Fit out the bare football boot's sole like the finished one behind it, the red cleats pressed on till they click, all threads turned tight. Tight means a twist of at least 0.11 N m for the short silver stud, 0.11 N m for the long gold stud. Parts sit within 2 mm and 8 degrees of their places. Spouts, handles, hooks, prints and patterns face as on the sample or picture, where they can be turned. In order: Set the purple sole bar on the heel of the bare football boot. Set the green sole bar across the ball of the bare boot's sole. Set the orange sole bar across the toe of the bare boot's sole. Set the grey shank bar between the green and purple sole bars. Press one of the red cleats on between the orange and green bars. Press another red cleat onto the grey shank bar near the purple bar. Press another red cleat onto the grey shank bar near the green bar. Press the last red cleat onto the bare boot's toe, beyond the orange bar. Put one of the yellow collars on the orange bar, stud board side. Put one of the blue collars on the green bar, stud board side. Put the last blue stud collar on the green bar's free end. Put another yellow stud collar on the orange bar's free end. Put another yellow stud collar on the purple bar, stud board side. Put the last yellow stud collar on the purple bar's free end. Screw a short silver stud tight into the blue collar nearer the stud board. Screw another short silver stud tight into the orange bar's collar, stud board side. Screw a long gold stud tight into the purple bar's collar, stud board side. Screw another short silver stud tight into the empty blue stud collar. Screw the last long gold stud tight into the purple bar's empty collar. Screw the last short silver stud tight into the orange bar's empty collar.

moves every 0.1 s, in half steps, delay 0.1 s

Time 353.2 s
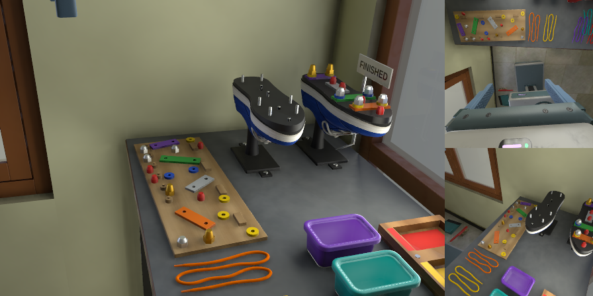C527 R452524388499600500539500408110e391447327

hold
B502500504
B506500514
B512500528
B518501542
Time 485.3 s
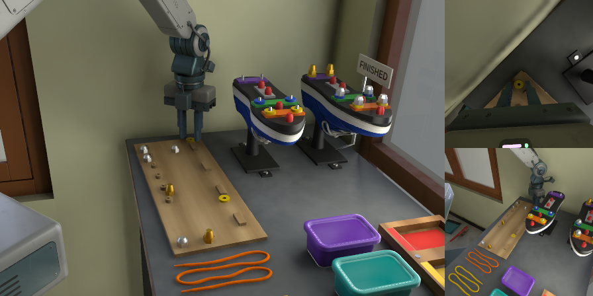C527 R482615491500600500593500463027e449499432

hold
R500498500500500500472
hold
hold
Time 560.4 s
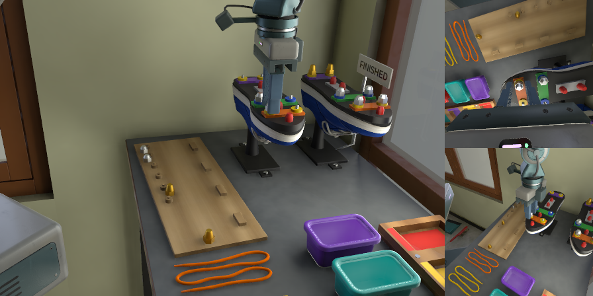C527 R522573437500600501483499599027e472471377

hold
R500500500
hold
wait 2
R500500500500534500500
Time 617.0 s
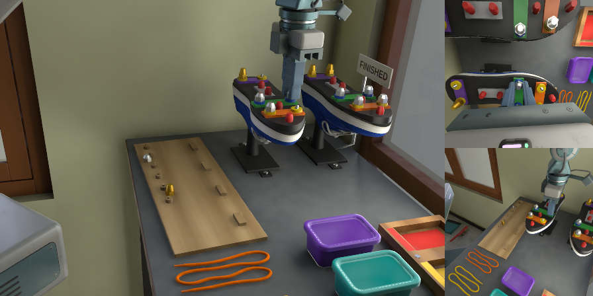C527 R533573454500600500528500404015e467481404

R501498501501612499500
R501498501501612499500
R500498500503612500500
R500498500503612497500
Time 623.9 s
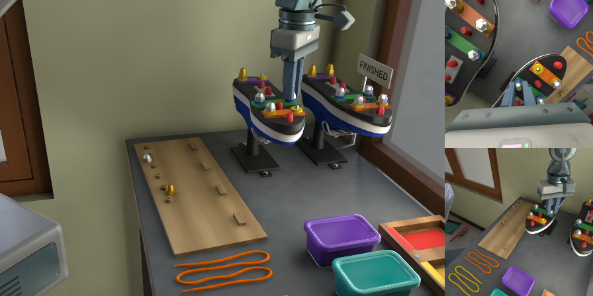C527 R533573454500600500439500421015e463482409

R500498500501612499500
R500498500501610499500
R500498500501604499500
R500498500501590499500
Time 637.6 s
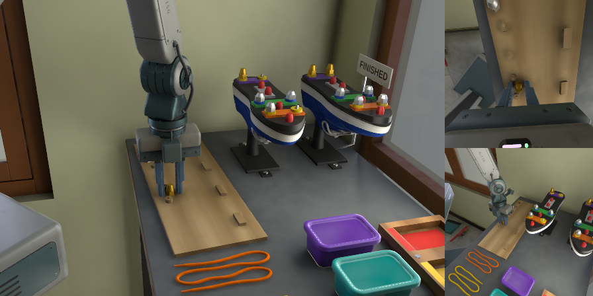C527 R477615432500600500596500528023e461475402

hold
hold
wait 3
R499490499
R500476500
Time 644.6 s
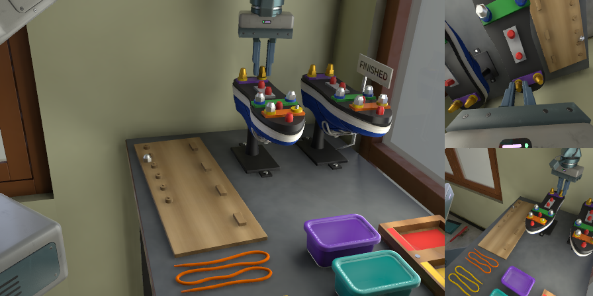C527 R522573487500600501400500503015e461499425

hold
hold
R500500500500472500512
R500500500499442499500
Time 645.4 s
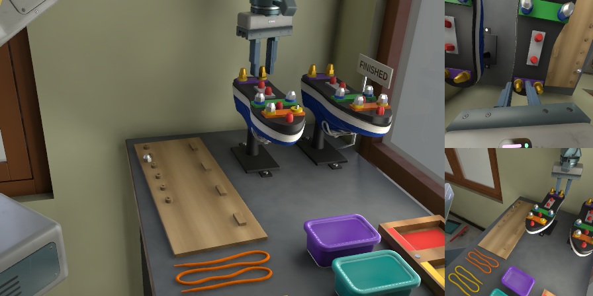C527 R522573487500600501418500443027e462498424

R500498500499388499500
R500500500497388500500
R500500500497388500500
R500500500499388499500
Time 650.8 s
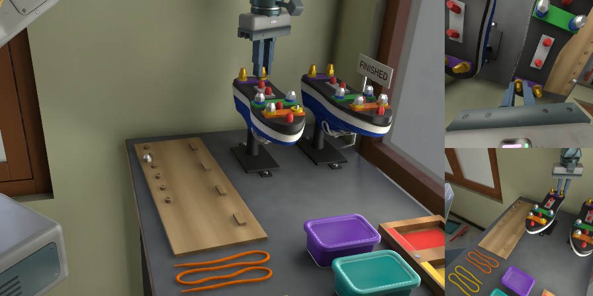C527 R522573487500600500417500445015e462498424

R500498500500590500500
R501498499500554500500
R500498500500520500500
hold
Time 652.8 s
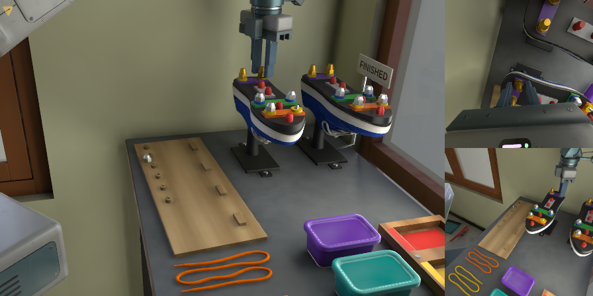C527 R522573487500600500573500432027e469498419

R500500500499388499500
R500500500497388500500
R500500500497388500500
R500500500500388500500
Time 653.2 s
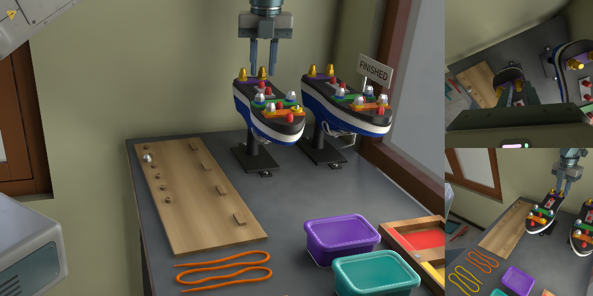C527 R522573487501600500600499508027e471498416

R500500500500388500500
R500500500499388499500
R500500500499388499500
R500500500499388499500
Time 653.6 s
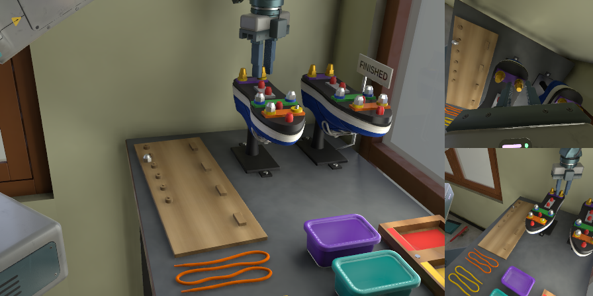C527 R522573487500600501561499579027e474499414

R501500499497388500500
R500500500497390500500e518514490
R500500500500398500500
R500498500500436500500
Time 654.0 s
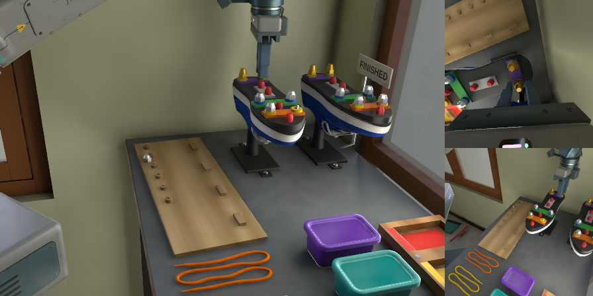C527 R522573487500600500482500598027e477501412

R500500500500476500500
hold
R500500500500500500473
hold
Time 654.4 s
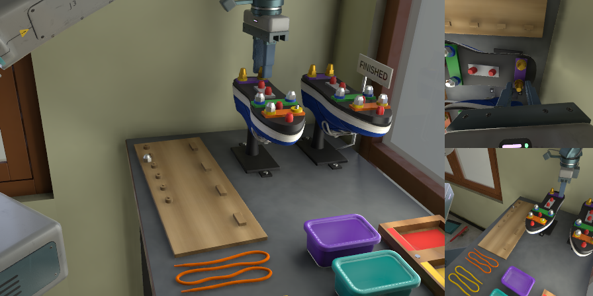C527 R522573487500600501455499589027e479501411

hold
hold
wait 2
R500500500500534500500
R500500500500570500500
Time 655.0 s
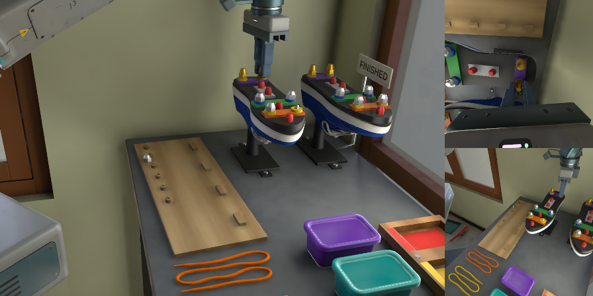C527 R522573487500600501455500589015e478501411

R500500500500594500500
R500500500503604500500
R500500500503610500500
R500500500503612500500
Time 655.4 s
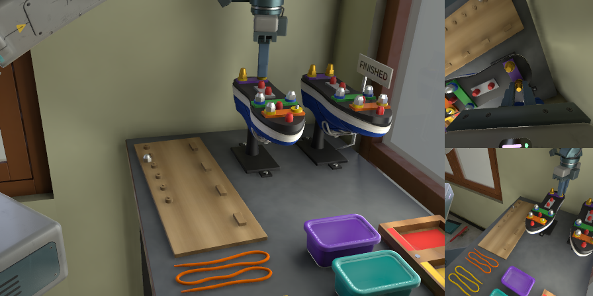C527 R522573487500600500517500599015e476500412

R500500500501612501500
R500500500501612501500
R500500500501612499500
R500500500501612499500
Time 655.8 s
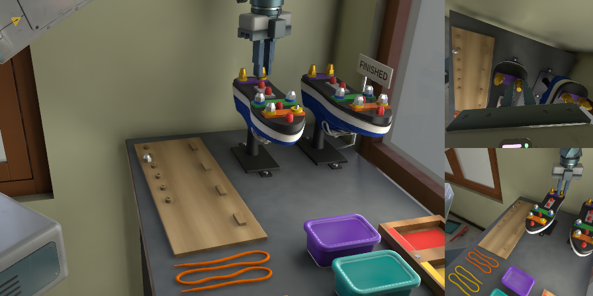C527 R522573487500600500584500554015e473499415

R501500501503612500500
R501500501503612500500
R501500501503612500500
R501500501503612500500
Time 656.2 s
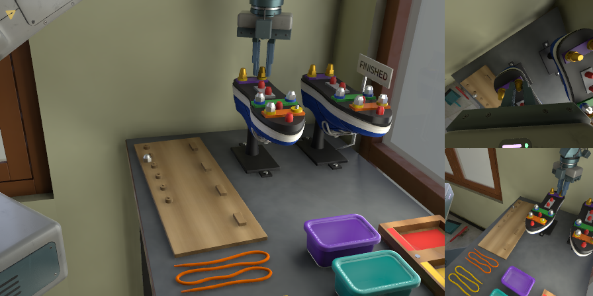C527 R522573487500600500597500474015e470498417

R501500501503612500500
R501500501501612501500
R501500501501612501500
R501500501503612500500
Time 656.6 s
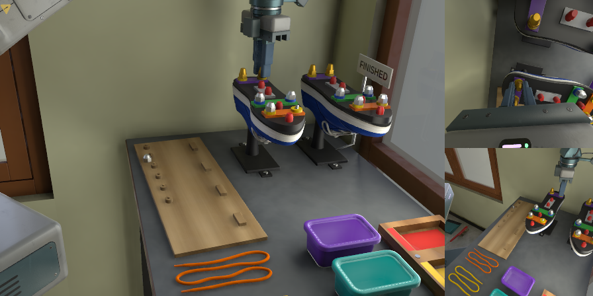C527 R522573487500600500546500411015e467498420

R503500500501612499500
R503500500501612499500
R503500500503612500500
R501500499503612500500
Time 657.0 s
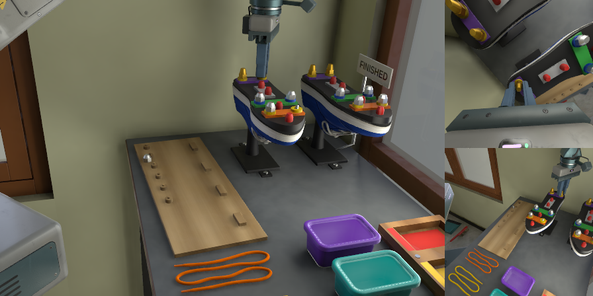C527 R522573487500600500465500406015e464498422

R501500499503612500500e493498507
R501500499500612500500
R501500499500606500500
R500500500500592500500
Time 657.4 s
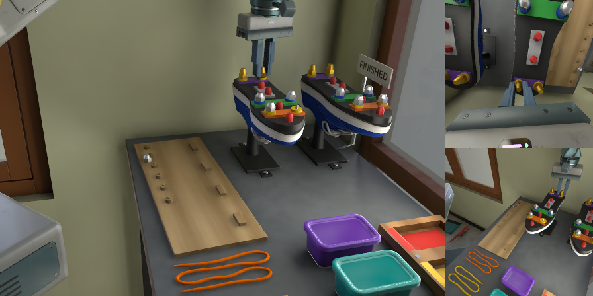C527 R522573487500600500407500463015e462498424

R500500500500556500500
R500500500500520500500
hold
hold
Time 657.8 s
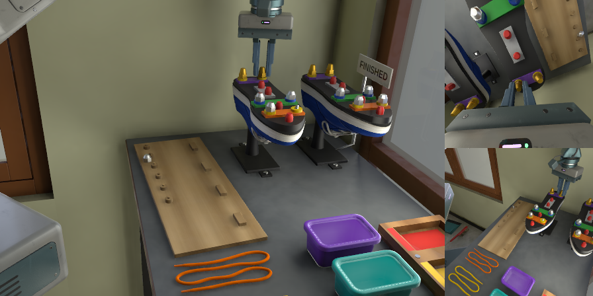C527 R522573487500600500400500506015e460499426

R501500499500474500512
R501500499500444500500
R501500499500416500500
R500498500499398499500
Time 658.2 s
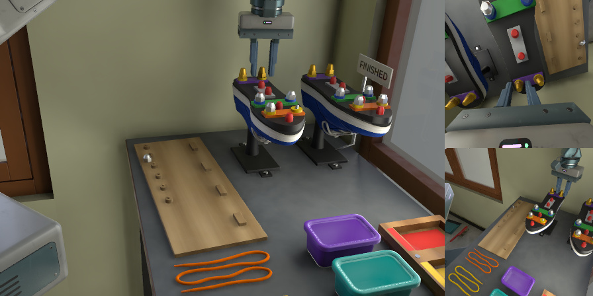C527 R522573487500600500401500487027e461499425

R500498500499390499500
R499500499500388500500
R499502499500388500500
R500500500499388499500
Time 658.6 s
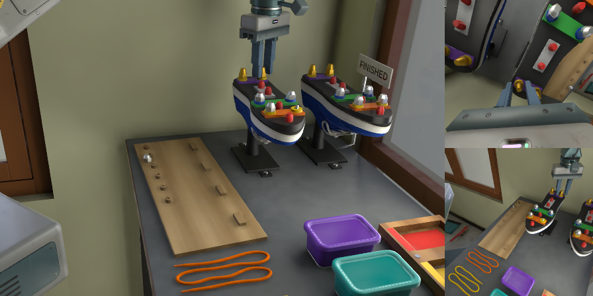C527 R522573487500600500440500420027e464498423

R500500500499388499500
R500500500497388500500
R501500499497388500500
R500500500499388499500
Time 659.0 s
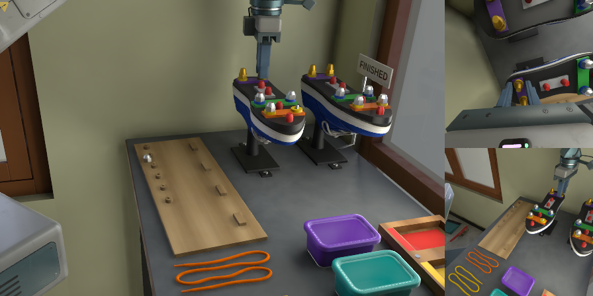C527 R522573487500600500519500402027e466498420

R500500500500388500500
R500500500499388501500
R500502500497388500500
R500500500499388499500
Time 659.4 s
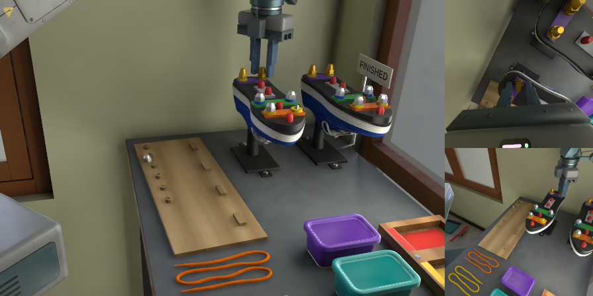C527 R522573487500600500585500448027e469498418

R499498499499388499500
R500498500499388499500
R500502500500388500500
R500502500499388501500
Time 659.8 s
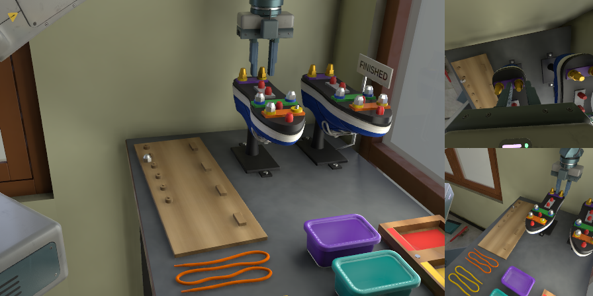C527 R522573487501600500596499528027e472498416

R500500500499388499500e519508485
R500500500499388499500
R500498500499388499500
R500500500499388499500
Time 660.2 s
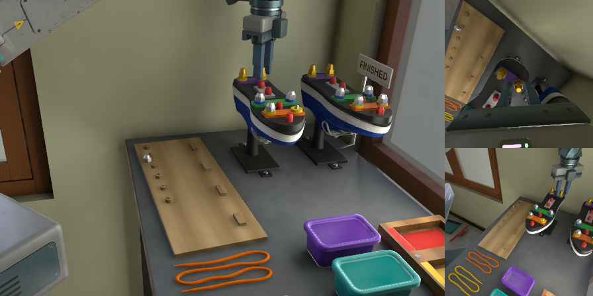C527 R522573487500600500543499590027e476500413

R500500500499390499500
R500500500499398501500
R500500500499434501500
hold
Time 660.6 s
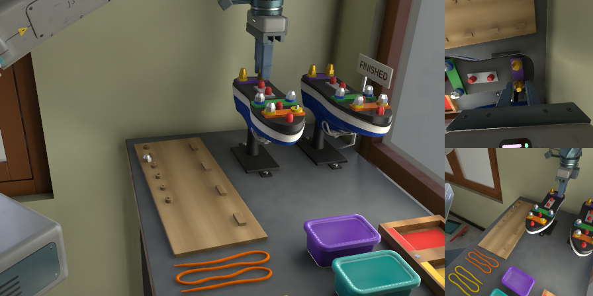C527 R522573487500600500465500594027e478501411

hold
R500500500500500500473
hold
hold
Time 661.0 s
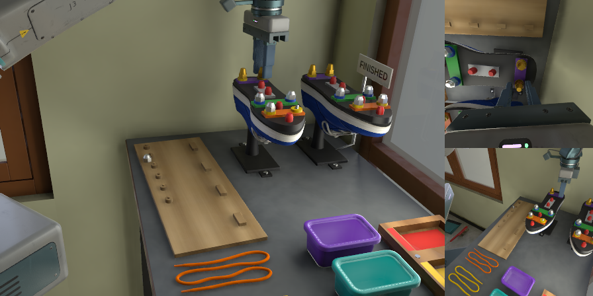C527 R522573487500600500455500589025e478502411

hold
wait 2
R500500500500534500500
R500500500501570499500
R500500500501594499500
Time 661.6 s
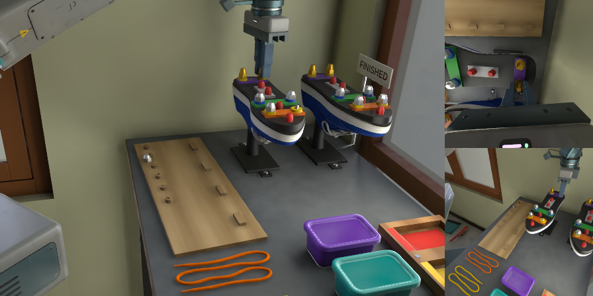C527 R522573487500600500464500593015e478502411

R500500500503604500500
R500500500501610501500
R500500500501612501500
R500500500503612500500
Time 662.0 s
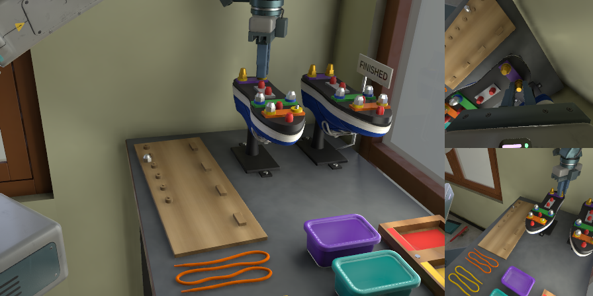C527 R522573487500600500537500593015e475500413

R500500500503612500500
R500500500503612500500
R501500501500612500500
R501500501500612500500
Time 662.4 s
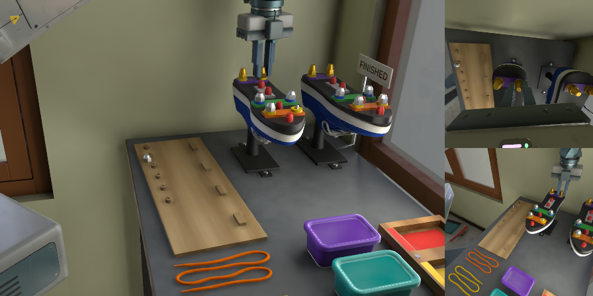C527 R522573487500600500594500535015e472498415

R501500501503612500500
R501500501503612500500
R501500501503612500500
R501500501501612499500
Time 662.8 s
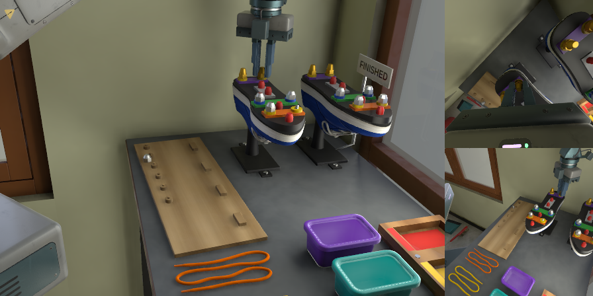C527 R522573487500600500589500454015e469498418

R501498501501610499500
R501498501503604500500e494498505
R503498500503594500500
R503498500503576500500
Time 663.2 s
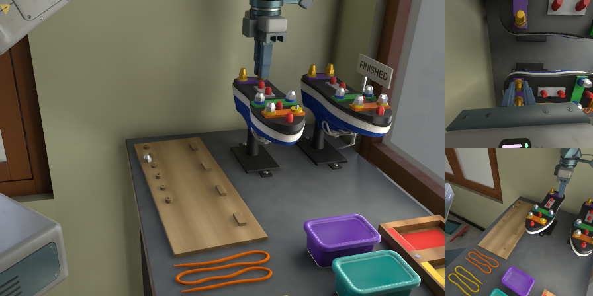C527 R522573487500600500529500404015e467498420

R503498500501562499500
R503498500501556499500
R503498500501554499500
R503498500501552499500
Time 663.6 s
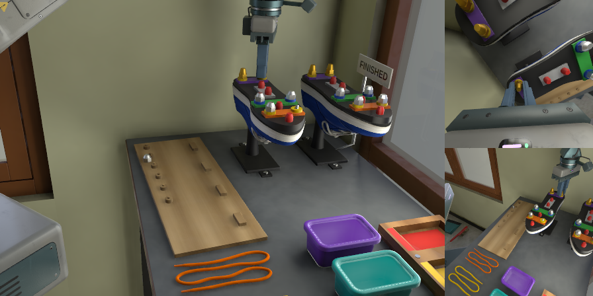C527 R522573487500600500478500402015e465498421

R503498500501552499500
R503498500503554500500
R501498499503554500500
R501498499501552499500
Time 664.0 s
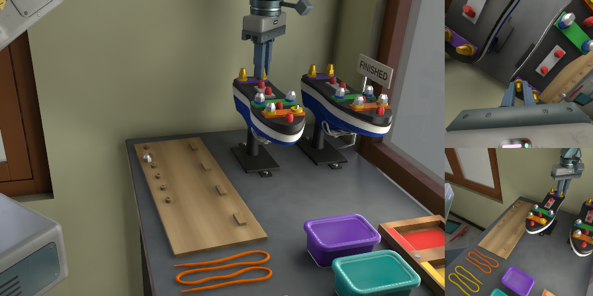C527 R522573487500600500442500418015e464498423

R501498499500552500500
R501498499500554500500
R501498499500554500500
R501498499500554500500
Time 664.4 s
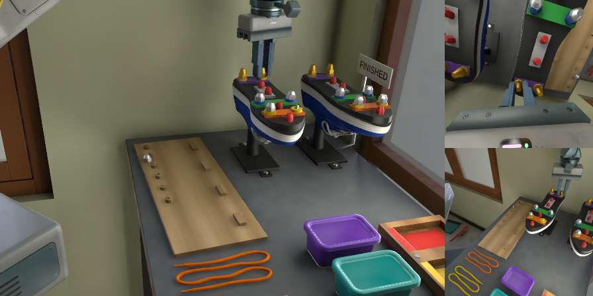C527 R522573487500600500415500447015e462498424

R501498499500552500500
R500500500500488500500
hold
hold
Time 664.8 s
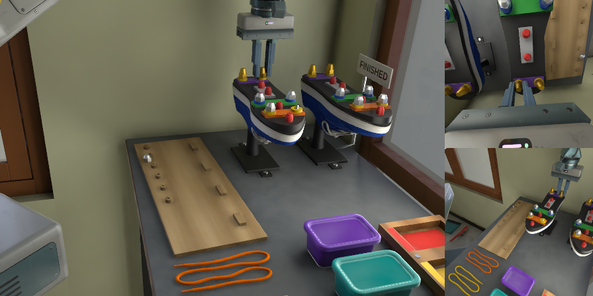C527 R522573487499600500406500467015e462499425

hold
hold
R500500500500500500512
hold
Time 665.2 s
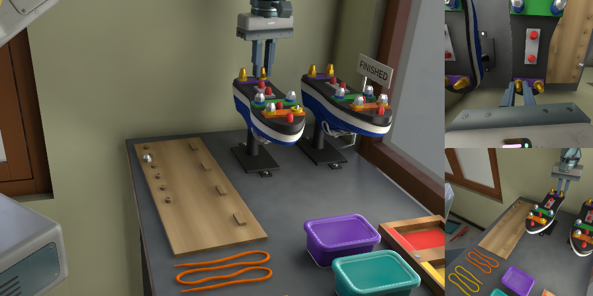C527 R522573487499600500408499460015e462499424

hold
hold
R500500500500492500500
R500500500500462500500
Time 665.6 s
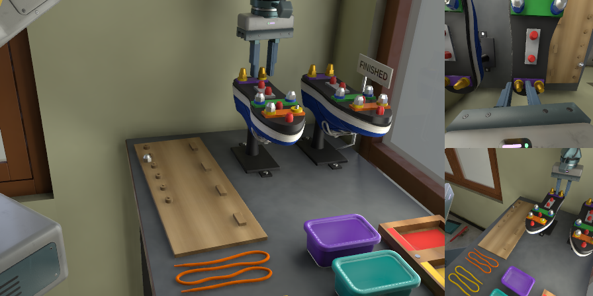C527 R522573487499600500408500460027e462499424

R500500500500430500500
R501498499500408500500
R501498499500402500500
R499500499500424500500
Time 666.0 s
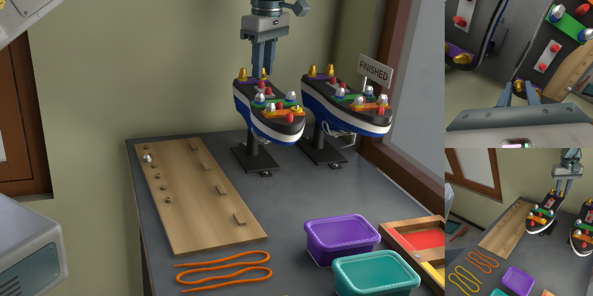C527 R522573487499600500442500419027e464499423

R499500499500452500500
R500500500500478500500
hold
hold
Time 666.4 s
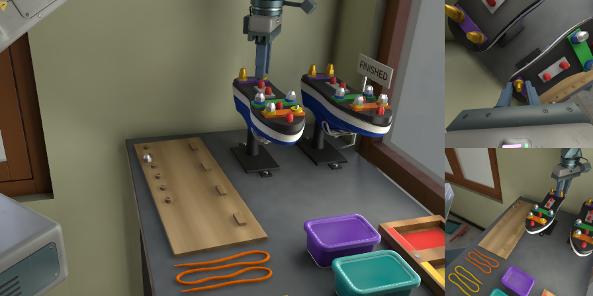C527 R522573487499600501470500405027e465498422

hold
R499490499
R499480499
R497466500500496500500
R493460498500492500500
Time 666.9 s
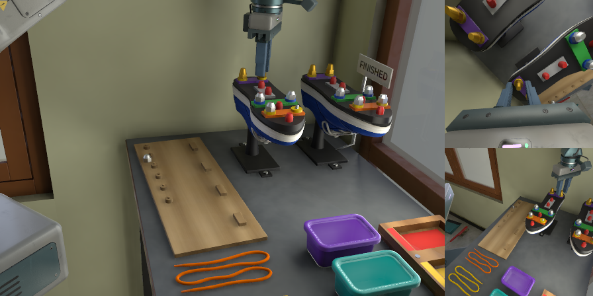C527 R522571487499600500469500405027e465498421

R476466492499484499500
R456478483499476499500
R439492480500468500500
R432500475500464500500
